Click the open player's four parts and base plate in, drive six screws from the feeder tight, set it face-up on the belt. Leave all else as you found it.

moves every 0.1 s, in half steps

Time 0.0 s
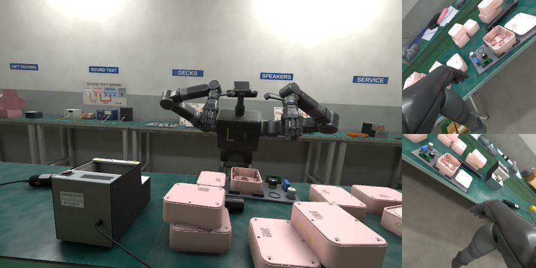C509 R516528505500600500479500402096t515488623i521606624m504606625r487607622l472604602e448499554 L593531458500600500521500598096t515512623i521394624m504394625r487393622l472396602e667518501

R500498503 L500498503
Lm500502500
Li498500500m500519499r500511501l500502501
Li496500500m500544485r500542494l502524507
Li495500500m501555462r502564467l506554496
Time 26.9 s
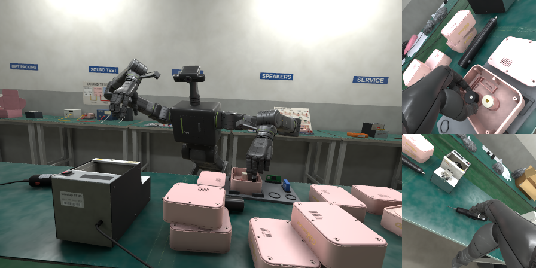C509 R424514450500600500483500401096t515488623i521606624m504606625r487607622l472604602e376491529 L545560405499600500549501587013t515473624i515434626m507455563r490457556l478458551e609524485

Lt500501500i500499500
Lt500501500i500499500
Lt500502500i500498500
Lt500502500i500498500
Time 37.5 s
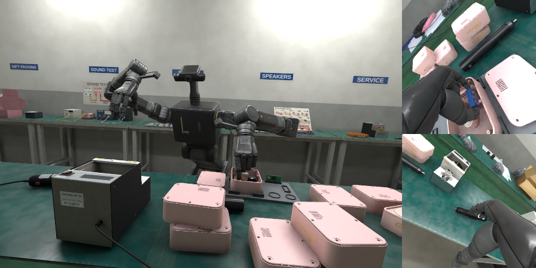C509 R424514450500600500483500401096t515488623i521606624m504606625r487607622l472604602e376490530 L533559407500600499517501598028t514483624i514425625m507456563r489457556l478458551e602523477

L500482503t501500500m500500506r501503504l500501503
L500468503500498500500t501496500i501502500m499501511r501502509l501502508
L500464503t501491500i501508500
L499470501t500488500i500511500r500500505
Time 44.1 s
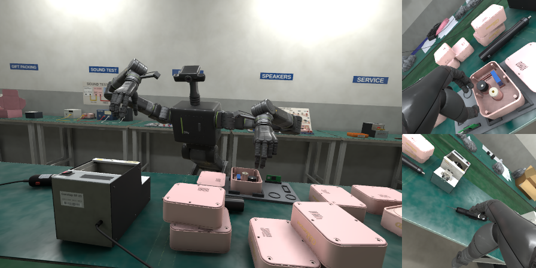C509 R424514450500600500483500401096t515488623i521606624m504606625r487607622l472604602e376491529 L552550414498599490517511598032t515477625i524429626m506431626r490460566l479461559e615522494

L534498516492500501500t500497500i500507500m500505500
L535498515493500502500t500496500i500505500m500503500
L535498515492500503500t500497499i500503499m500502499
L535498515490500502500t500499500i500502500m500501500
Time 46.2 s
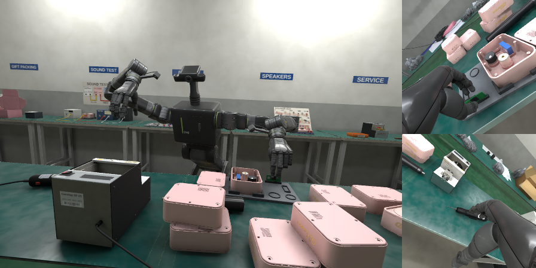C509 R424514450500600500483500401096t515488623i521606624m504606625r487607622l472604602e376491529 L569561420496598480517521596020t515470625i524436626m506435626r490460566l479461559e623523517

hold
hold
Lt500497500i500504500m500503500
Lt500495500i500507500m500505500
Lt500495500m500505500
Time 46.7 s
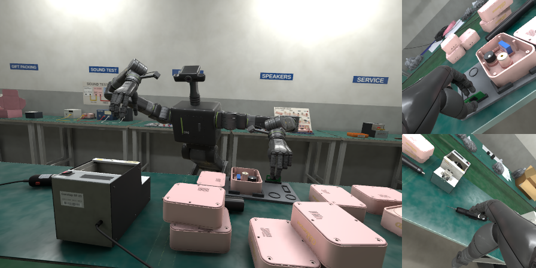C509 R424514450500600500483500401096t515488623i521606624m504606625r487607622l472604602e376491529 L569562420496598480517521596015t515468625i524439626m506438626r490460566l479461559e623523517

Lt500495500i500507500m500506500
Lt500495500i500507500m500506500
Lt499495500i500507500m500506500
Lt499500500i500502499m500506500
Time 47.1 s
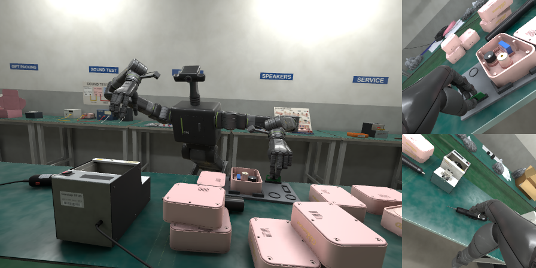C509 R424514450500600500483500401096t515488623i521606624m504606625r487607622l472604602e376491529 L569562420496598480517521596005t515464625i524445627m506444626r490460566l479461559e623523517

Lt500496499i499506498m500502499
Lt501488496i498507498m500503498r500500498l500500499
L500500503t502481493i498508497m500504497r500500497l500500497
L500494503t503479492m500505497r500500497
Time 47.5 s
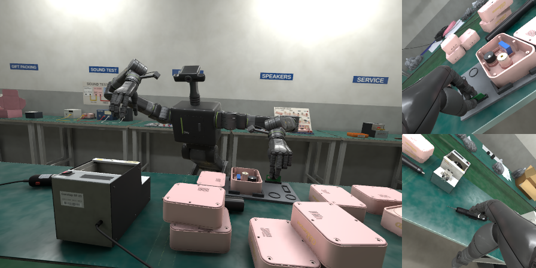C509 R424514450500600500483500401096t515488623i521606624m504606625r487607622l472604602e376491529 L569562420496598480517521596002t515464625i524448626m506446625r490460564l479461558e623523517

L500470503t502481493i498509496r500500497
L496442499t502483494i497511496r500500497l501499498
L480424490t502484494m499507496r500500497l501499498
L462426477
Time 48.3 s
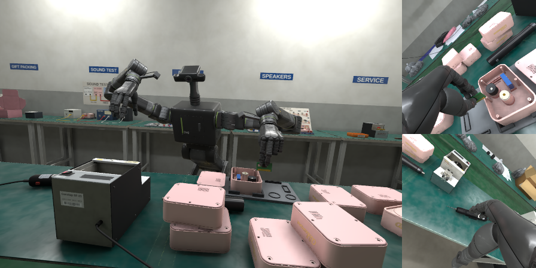C509 R424515450500600500483500401096t515488623i521606624m504606625r487607622l472604602e376491529 L553547409496598480518520596001t515463624i525448626m507446625r490460558l479460553e616523496

L415504446
L423512451e449494428
L451528470t504483494m499506497r499498499l500499499e468500458
L480536490
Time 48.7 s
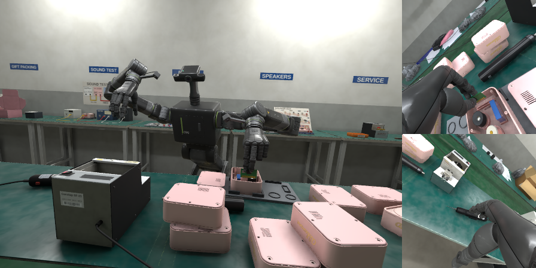C509 R424514450500600500483500401096t515488623i521606624m504606625r487607622l472604602e376491529 L538550399497598480517521596001t515463624i525448626m506446625r490459557l478459551e606522481

L497530500
hold
L500498503
hold
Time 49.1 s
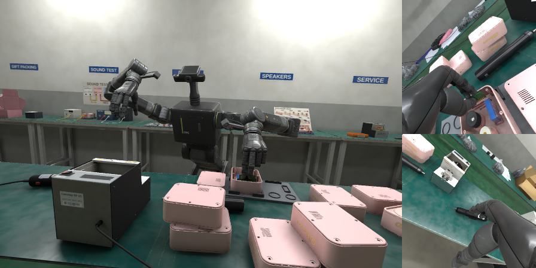C509 R424514450500600500483500401096t515488623i521606624m504606625r487607622l472604602e376491529 L538554399497598479517521596001t515463624i525447626m506446625r490458556l478458551e606524481

hold
L499500507495504503500
L499502510488508505500
L499506510
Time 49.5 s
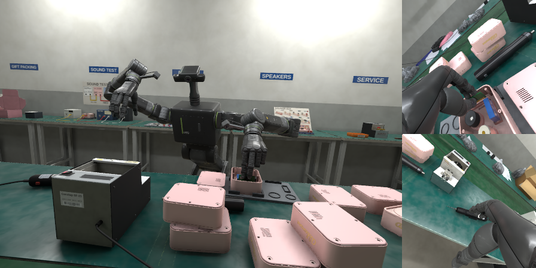C509 R424514450500600500483500401096t515488623i521606624m504606625r487607622l472604602e376491529 L538555400494597476519525595001t515463624i525447626m506446625r490458556l478458551e608524484

L499508504496504502500
hold
hold
hold
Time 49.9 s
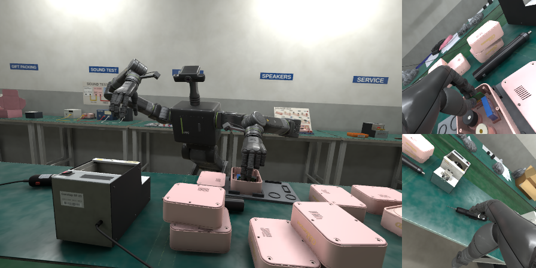C509 R424514450500600500483500401096t515488623i521606624m504606625r487607622l472604602e376491529 L538556400493596474520527594001t515463624i525447626m506446625r490458556l478458551e608525484

hold
L500496503497498500500
L500498503496496499500
L500500503496498499500t505483494i496511495r500499500
L499502501
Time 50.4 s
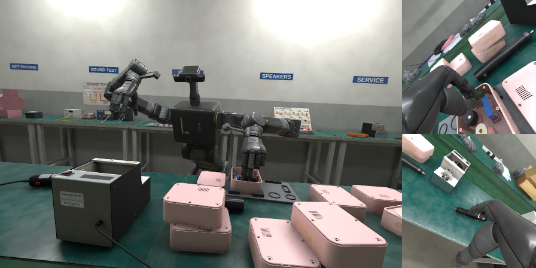C509 R424514450500600500483500401096t515488623i521606624m504606625r487607622l472604602e376491529 L538556400494596472519528594001t515463624i525447626m506446625r490458556l478458551e609525485

L499504501
Lt503487496i498509497m500504498
L499500504t501496499i499503499m500501499
Lt500501500i500499500m500499500
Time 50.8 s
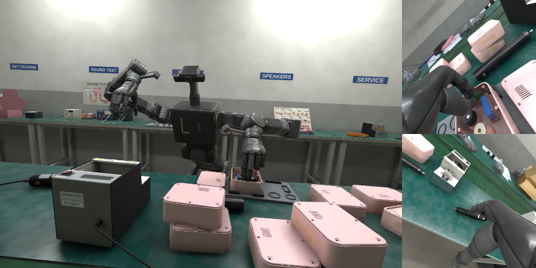C509 R424514450500600500483500401096t515488623i521606624m504606625r487607622l472604602e376491529 L538557400494596472519529594002t515463624i525447626m506446625r490457556l478458551e609525485

Lt500501500m500499500
Lt500502500i500499500m500498500
Lt500502500i500498500m500498500
Lt500505500i500494500m500495500r500501501l500501501
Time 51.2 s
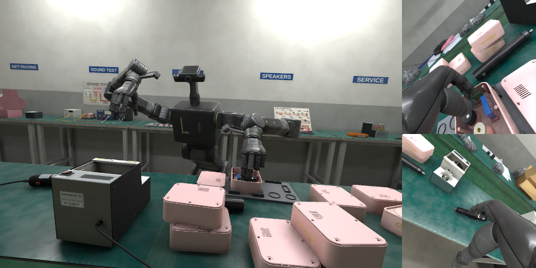C509 R424514450500600500483500401096t515488623i521606624m504606625r487607622l472604602e376491529 L538558400494596472519529594006t515465625i524445627m506444625r490457556l478458551e609525485

Lt500503500i499493499m500496500r500500503
Lt500501500i499495499r500501504l501502505
Ll501501503
Li500499500r500502506l501501506
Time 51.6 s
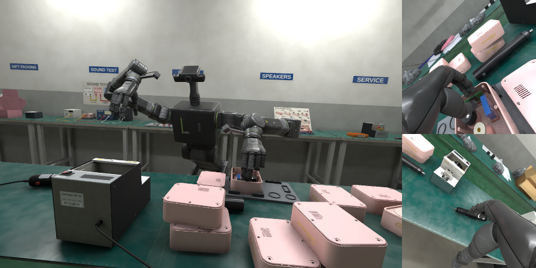C509 R424514450500600500483500401096t515488623i521606624m504606625r487607622l472604602e376491529 L538557400494596472519529594014t515468625i523439625m506440625r490458560l479460554e609525485

Li501500500m500499501
L499498504r500501504l500501504
Lr500500502l500500502
L500498506l500500501
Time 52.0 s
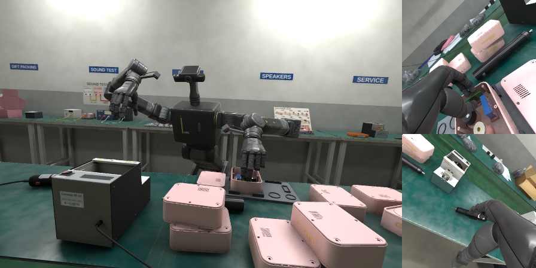C509 R424514450500600500483500401096t515488623i521606624m504606625r487607622l472604602e376491529 L538557400494596472519529594014t515468625i524439625m506439625r490460565l479461559e609525485

Li499500500r500500501
L499494504
L499488504
L500480506500498500500t500496500i500503500m500503500
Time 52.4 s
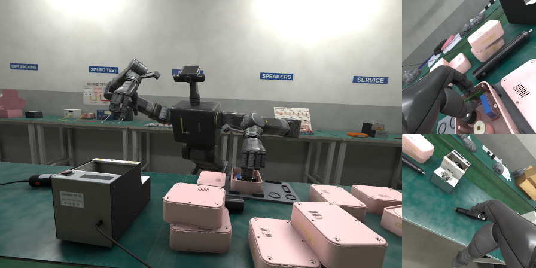C509 R424514450500600500483500401096t515488623i521606624m504606625r487607622l472604602e376491529 L538557401494596472519529594014t515468625i523439625m506439626r490460566l478461559e609525485

L502478510501496499500t500497499i500501500m500502499
L502482515505492497500t501492498i500503499m500504498r500500499l501500499
L502488513t500499500i500501500m500501500r500501500l501500500
Lt500495499i500503500m500502500r500500499
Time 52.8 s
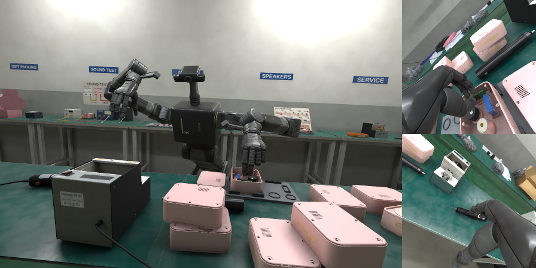C509 R424514450500600500483500401096t515488623i521606624m504606625r487607622l472604602e376491529 L539554403496597474516526595005t515462623i523442625m506443624r490460565l479461559e609524485

Lt501491497i499505498m500504498r500500497l500500498
Lt500500501i500501500m500501500r500500501l500500501
Lt500501500i500501500m500501500r500500501l500500501
L497502500t500497499i500502500m500502500r500500499l500500499
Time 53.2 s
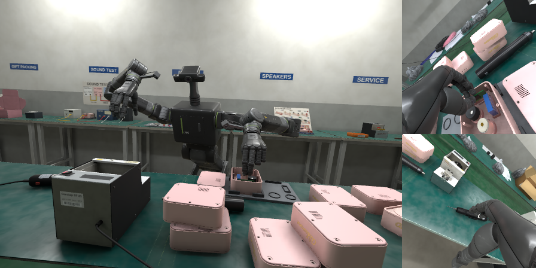C509 R424514450500600500483500401096t515488623i521606624m504606625r487607622l472604602e376491529 L539554403496597474516526595001t515460624i523444625m506444624r490460566l479461559e609524485

L497512497t500501500i500499500m500499500r500500501l500500501
L497518495t500504502i500499501m500499501r500500501
L497516497t499505502l500500501
L500514500
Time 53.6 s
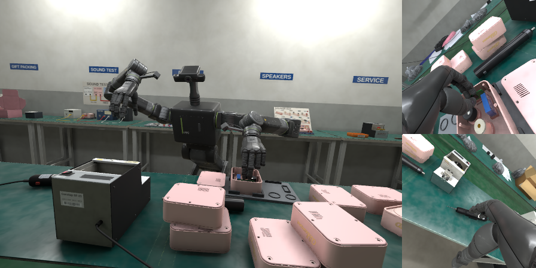C509 R424514450500600500483500401096t515488623i521606624m504606625r487607622l472604602e376491529 L539557402496597474516526595003t515462624i523444625m506444625r490460566l479461560e608525484

L500518503t500501500
L501524501i501500500
L501532501503500500500
L501536501
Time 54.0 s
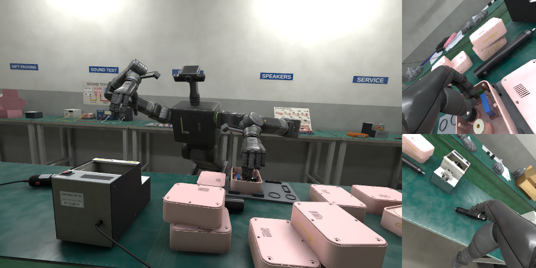C509 R424514451500600500483500401096t515488623i521606624m504606625r487607622l472604602e376491529 L539557401495596472516528595003t515463624i524444625m506445625r490460566l478461560e609525485

Lm500498501
L500530503i500499500
L500518503
L500496506508500497500i500499501m501497502
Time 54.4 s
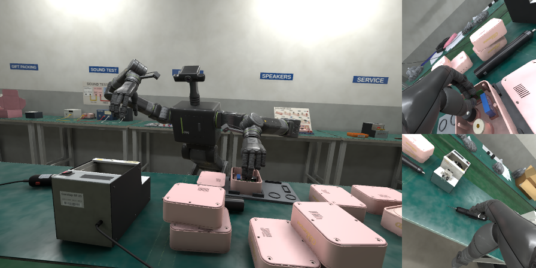C509 R424515450500600500483500401096t515488623i521606624m504606625r487607622l472604602e376491529 L539557402495596472515528595004t515463624i524444625m506445624r490460566l478461560e609526485

L501466508511500497500
L502450515517500496500
L503450530527500494500m500500499e488476484
L502474540532502494500m499501499e486478485
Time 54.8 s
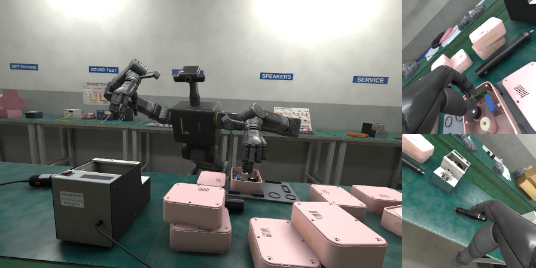C509 R424514450500600500483500401096t515488623i521606624m504606625r487607622l472604602e376491529 L539551405497599484516516597005t515463624i524443626m507442626r490460566l478461560e607523483

L502486534531502495500
L501494523522500496500
L501500511
L499498504
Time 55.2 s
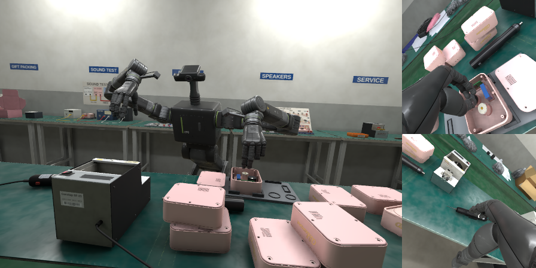C509 R424514450500600500483500401096t515488623i521606624m504606625r487607622l472604602e376490530 L540550410500600500517500599005t515463624i524443626m506443625r490460566l478461560e605521481

hold
hold
hold
Lt500508502i501489501m501496501r500500501
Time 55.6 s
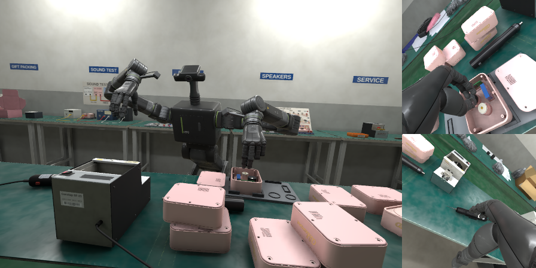C509 R424514450500600500483500401096t515488623i521606624m504606625r487607622l472604602e376490530 L540549410500600500517500599005t515463624i524443626m506443625r490460566l478461560e605521481

Lt499529502i502464499m501478502r499498515l501501506
Lt499553495i503446492m500449496r497476541l499494528
Lt500562482i500443483m498439487r496434545l495461545
Lt500546481i497464485m497450482r497415522l488423525
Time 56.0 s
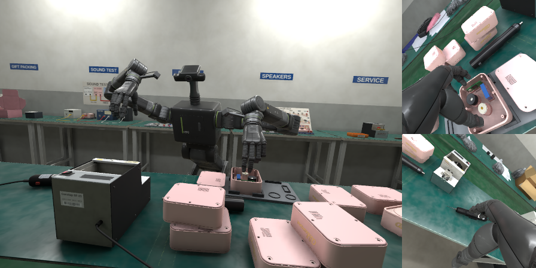C509 R424514450500600500483500401096t515488623i521606624m504606625r487607622l472604602e376490530 L540549410500600500517500599096t514511622i526391620m506397623r487438608l478455589e605521481

Li494484490r500439501l490422496
Lt500509493i496492494r502473492l496455483
Li498495496m500496497r501488493l502486488
L495498503t501497503i500501502m500503503r500497500l503498498
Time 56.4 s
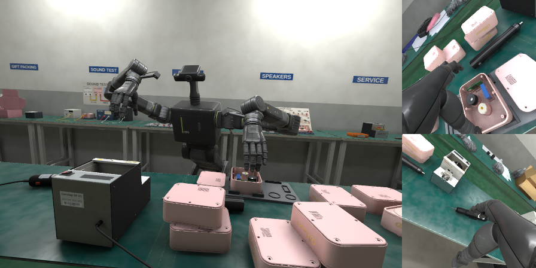C509 R424514450500600500483500401096t515488623i521606624m504606625r487607622l472604602e376490530 L540550410500600500517500599096t515535608i521372608m504370609r488375608l469380589e605521481

L472498507t500498501i500501501m500502501
L444498512t500494504i500504503m500504502
L417498515t500498501i500502501m500501500
L403502518t500495503i500504502m500502501e447492448
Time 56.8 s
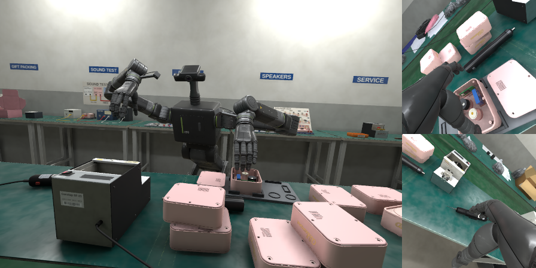C509 R424514450500600500483500401096t515488623i521606624m504606625r487607622l472604602e376490530 L533550411500600500516500599096t515532610i521374611m504374611r487374609l471379588e601521476

L405518520t500492505i500505503m500503502e445494451
L416534516t500501500i500499500m500499500
L438540512t500498501i500501501m500501500
L461540511t500506497i500497499m500499500
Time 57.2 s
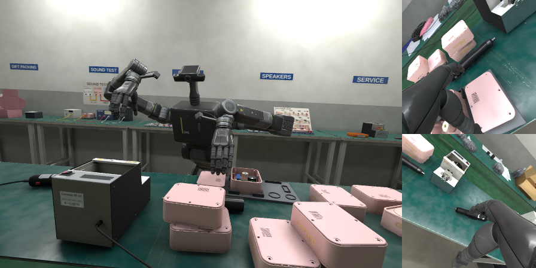C509 R424514450500600500483500401096t515488623i521606624m504606625r487607622l472604602e376491529 L514556415500600500516500599096t515528613i521377612m504374612r487374609l471379588e591521468

L481524507
Li500498499
hold
hold
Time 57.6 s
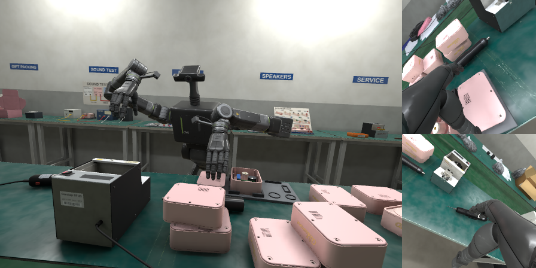C509 R424514450500600500483500401096t515488623i521606624m504606625r487607622l472604602e376491529 L511559415500600500516500599096t515532611i521375612m504374612r487374609l471379588e590522466

L500510500t500498501i500503501m500501500r500502502l500501501
L500522500501502501500t500495503i500505503m500502501
L500528500t500498501i500501501m500501500
L501526501500500500500t500496502i500502501m500501500
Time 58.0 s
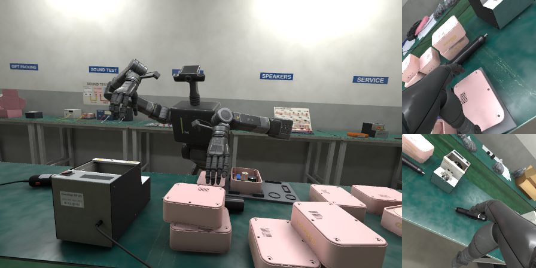C509 R424514450500600500483500401096t515488623i521606624m504606625r487607622l472604602e376491529 L511563415499600501517500598096t515529613i521379614m504376613r487376611l471380589e590524467

L500520503t500492504i500504502m500502501
L500514503t500490505i500505502m500503501
hold
Lt500507496i500496498m500499501
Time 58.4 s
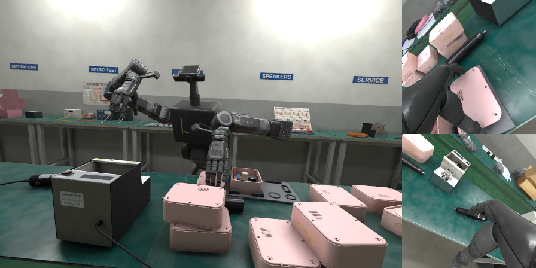C509 R424514450500600500483500401096t515488623i521606624m504606625r487607622l472604602e376491529 L511566415500600500517500599096t515521617i521382615m504378614r487376611l471380589e590525467

Lt500506497i500498499m500498500r500505504l501505505
Lt500500501i500501502m500501501r500506504
Lt500492504i500505503m500503501
Lt500503498i500499500m500501501l501500500
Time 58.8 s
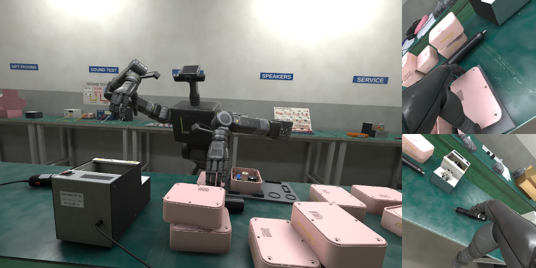C509 R424514450500600500483500401096t515488623i521606624m504606625r487607622l472604602e376491529 L511566415500600500517500599096t515521617i521382616m504379615r487382615l472385594e590525467

Lt500501499i500503502m500503503r500503502l500503503
Lt500506496i500498499m500503503
Lm500504503
Lt500504498m500504503
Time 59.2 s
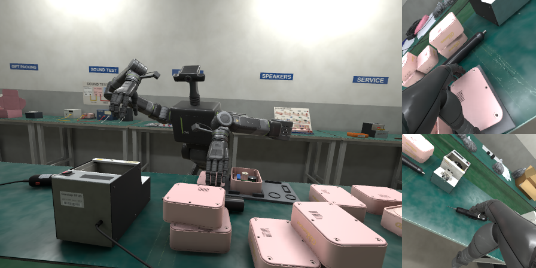C509 R424514450500600500483500401096t515488623i521606624m504606625r487607622l472604602e376491529 L511566415500600500517500599096t515525615i521381616m504382618r487384616l472387596e590525467

Lt500496503i500502502m500500499
Lt501498502i500501501m500501501
Lt501495503i500505503m500501501
Lt500497502i500501501m500499500
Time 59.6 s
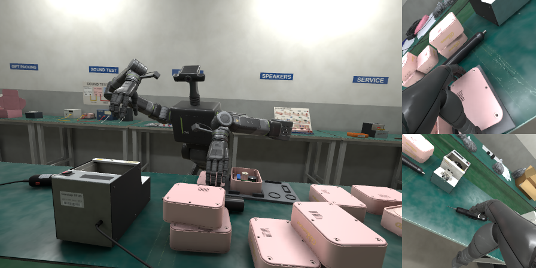C509 R424514450500600500483500401096t515488623i521606624m504606625r487607622l472604602e376491529 L511566415500600500517500599096t515523617i521383617m504384619r487384616l472388597e590525467

Lt500495502i500504502m500501500
Lt500490504i500506503m500503501r500504503l500504503
Lt500488504i500508503m500504501
L499494501r500503501
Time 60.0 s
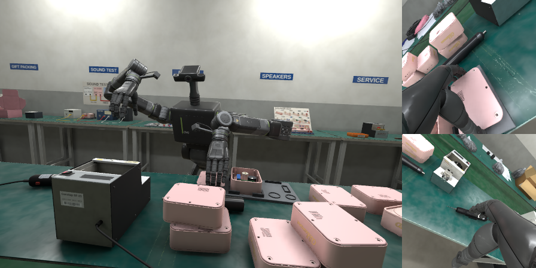C509 R424514450500600500483500401096t515488623i521606624m504606625r487607622l472604602e376491529 L511566415500600500517500599096t515521618i521385618m504385619r487385618l472391599e590525467

L499486501t500488504i500507503m500504501r500505501l500502501
L500464503
L504444501r500502501
L520438499t499488504m500503501e506472505
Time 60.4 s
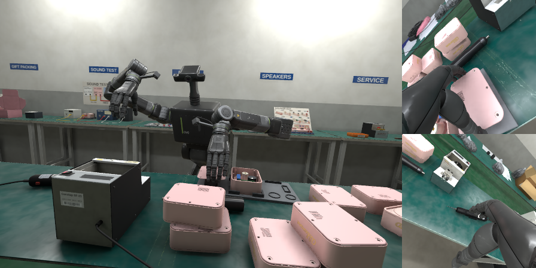C509 R424514450500600500483500401096t515488623i521606624m504606625r487607622l472604602e376491529 L512559415500600500517500599096t516520618i521385619m504385620r487386618l472393600e590523467

L541448496
L567468490t499490503m500502501
L584486487t499493502i500505502
L593498486t499496501i500503501m500501500
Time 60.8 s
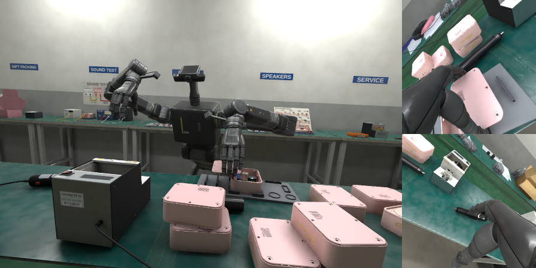C509 R424514450500600500483500401096t515488623i521606624m504606625r487607622l472604602e376491529 L523554413500600500517500599096t515520619i521385619m504384620r487385618l472393600e597521473

L590500486t499498500r501502501
L573504490t499499500i500503501
L553506494t499498501m500502501
L528506498t499493502i500505502r500503501
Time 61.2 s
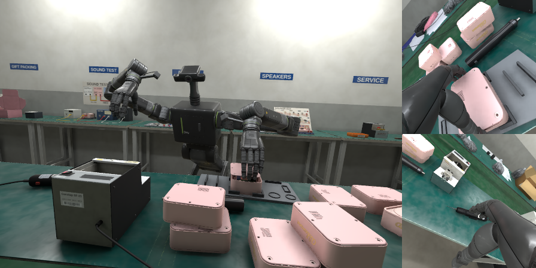C509 R424514450500600500483500401096t515488623i521606624m504606625r487607622l472604602e376491529 L540555410500600500517500599096t515521618i521385618m504385620r488385618l472393600e606523481

Lt499488504i500507503m500503501r500503501
L499498501t499488504
Lt499488504i500508503m500504501
hold
Lt499492503i500506503m500503501
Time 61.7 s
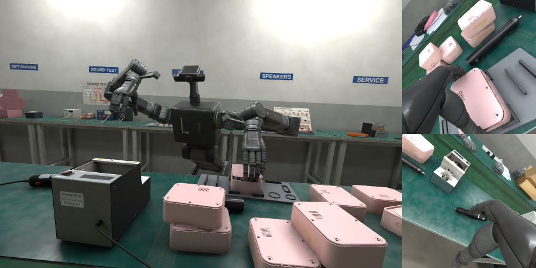C509 R424514450500600500483500401096t515488623i521606624m504606625r487607622l472604602e376491529 L540555410500600500517500599096t515520618i521385619m504385620r488385618l472393600e606523482

L500498503499504501500t499494502i500504502m500502501r500502501
L500500503499504504500t499495502i500503502m500501501
L500502503t500496501i500503501m500501500
L499504501t500497501i500502501m500501500
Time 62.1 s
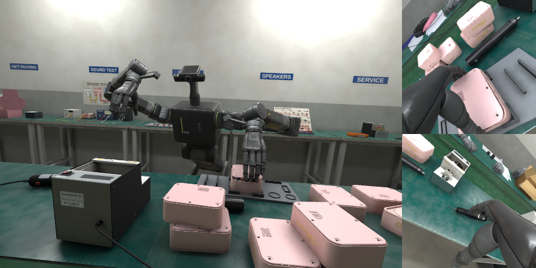C509 R424514450500600500483500401096t515488623i521606624m504606625r487607622l472604602e376491529 L540556410498600500519500598096t514521618i521385619m504384620r488385618l472393600e607523483

L499504501t500498501
L499502501t499499500
L497500503m500501500
L497500503t500499500i500501500r500501500
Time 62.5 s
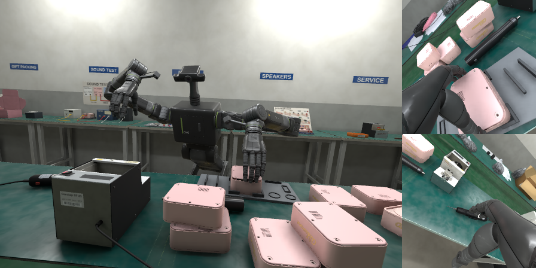C509 R424514450500600500483500401096t515488623i521606624m504606625r487607622l472604602e376491529 L540557410498600500519501598096t515521618i521385619m504384620r488385618l472393600e607523483

L500502503i500499500m500499500r500499500
Lt500501500i500498499m500498499r500498499l500498499
L500500503t498502499i500497498m500497498r500497498l500497498
Lt500501499i500499499m500499499r500499499l500499499
